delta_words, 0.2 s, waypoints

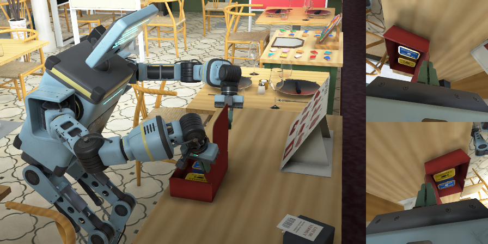R 47 747 1266, 20 89 41, -89 -1 46, 2. L 148 747 1576, -7 89 -46, 99 1 -14, 2. Base. Camera 1692, -2 42 91, 100 4 0

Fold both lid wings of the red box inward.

R left 13 away 9 cw 17 close 2 L left 16 ccw 16 close 2 B500500500
